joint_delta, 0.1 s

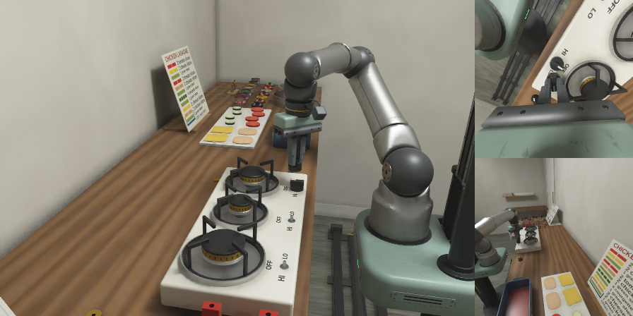R joints -107 -60 -56 133 -45 91 -59, 313 32 130, 0 -1 -100, 79 62 -1, 11. Torso joints 420. Base. Camera 277 986 518, 17 -91 -38, -98 -19 1

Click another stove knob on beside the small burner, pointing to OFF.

R373516484475501492420489 T499 B500500500
